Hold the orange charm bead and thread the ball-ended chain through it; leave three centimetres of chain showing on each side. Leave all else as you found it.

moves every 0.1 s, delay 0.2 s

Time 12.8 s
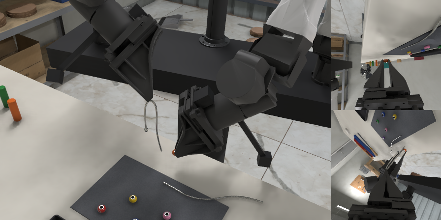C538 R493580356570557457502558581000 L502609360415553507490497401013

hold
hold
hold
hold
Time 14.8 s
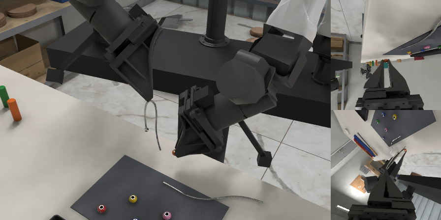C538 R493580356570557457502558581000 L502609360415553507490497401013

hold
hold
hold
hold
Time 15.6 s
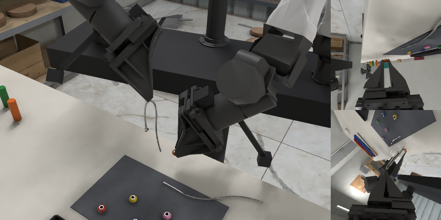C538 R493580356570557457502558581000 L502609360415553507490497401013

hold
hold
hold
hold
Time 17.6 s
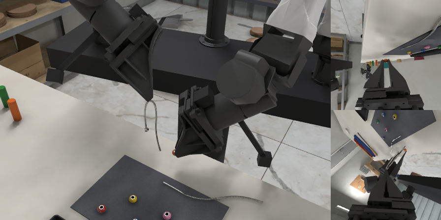C538 R493580356570557457502558581000 L502609360415553507490497400013

hold
hold
hold
hold
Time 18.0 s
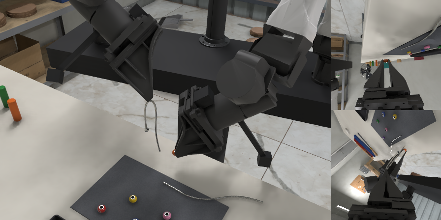C538 R493580356570557457502558581000 L502609360415553507490497400013

hold
hold
hold
hold
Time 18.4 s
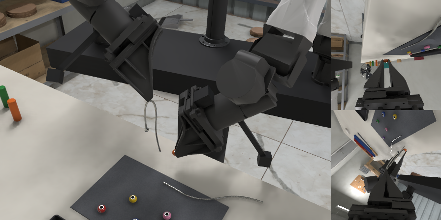C538 R493580356570557457502558581000 L502609360415553507490497400013

hold
hold
hold
hold
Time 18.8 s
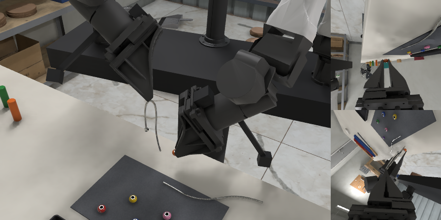C538 R493580356570557457502558581000 L502609360415553507490497400013

hold
hold
hold
hold
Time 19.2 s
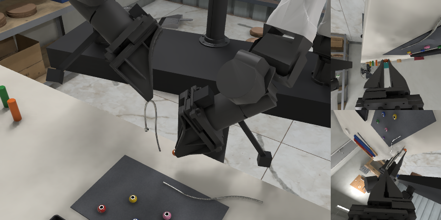C538 R493580356570557457502558581000 L502609360415553507490497400013

hold
hold
hold
hold
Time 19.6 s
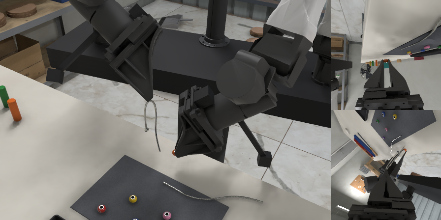C538 R493580356570557457502558581000 L502609360415553507490497400013

hold
hold
hold
hold
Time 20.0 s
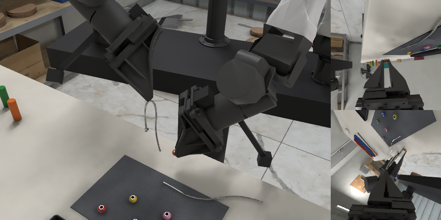C538 R493580356570557457502558581000 L502609360415553507490497400013

hold
hold
hold
hold
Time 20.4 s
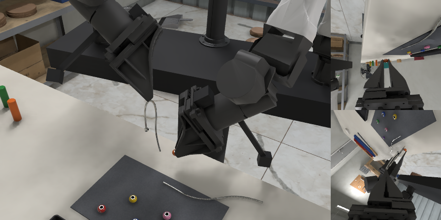C538 R493580356570557457502558581000 L502609360415553507490497400013

hold
hold
hold
hold
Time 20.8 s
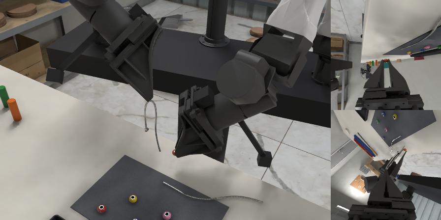C538 R493580356570557457502558581000 L502609360415553507490497400013

hold
hold
hold
hold
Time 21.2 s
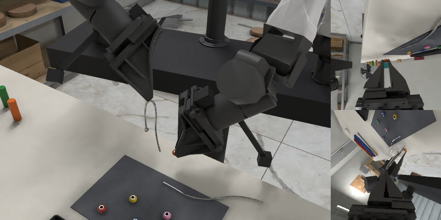C538 R493580356570557457502558581000 L502609360415553507490497400013

hold
hold
hold
hold
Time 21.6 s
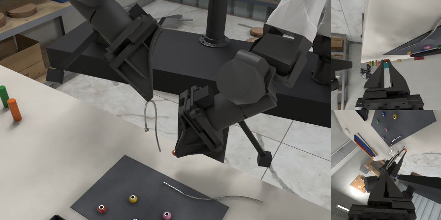C538 R493580356570557457502558581000 L502609360415553507490497400013

hold
hold
hold
hold
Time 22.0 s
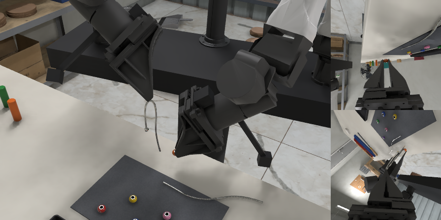C538 R493580356570557457502558581000 L502609360415553507490497400013

hold
hold
hold
hold
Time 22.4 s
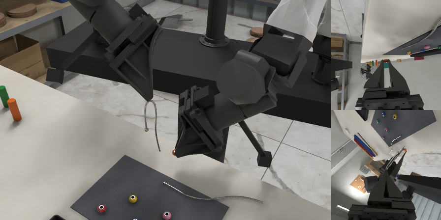C538 R493580356570557457502558581000 L502609360415553507490497400013

hold
hold
hold
hold
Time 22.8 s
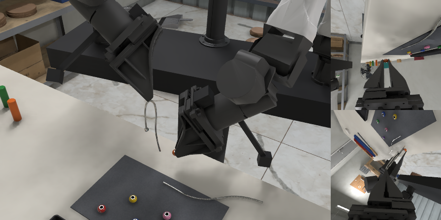C538 R493580356570557457502559581000 L502609360415553507490497400013

hold
hold
hold
hold
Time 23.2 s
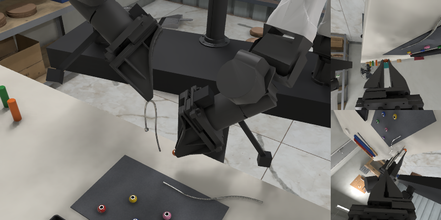C538 R493580356570557457502559581000 L502609360415553507490497400013

hold
hold
hold
hold
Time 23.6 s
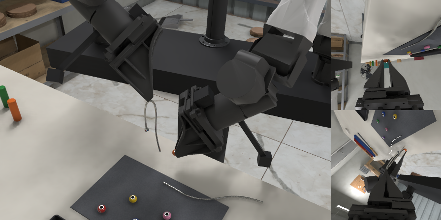C538 R493580356570557457502559581000 L502609360415553507490497400013

hold
hold
hold
hold
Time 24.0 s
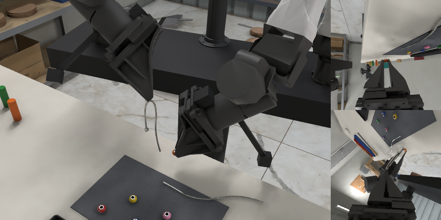C538 R493580356570557457502559581000 L502609360415553507490497400013

hold
hold
hold
hold
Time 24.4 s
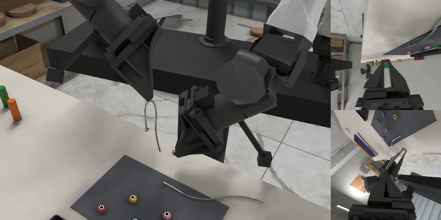C538 R493580356570557457502559581000 L502609360415553507490497400013

hold
hold
hold
hold
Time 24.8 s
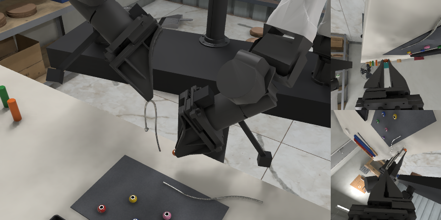C538 R493580356570557457502559581000 L502609360415553507490497400013

hold
hold
hold
hold
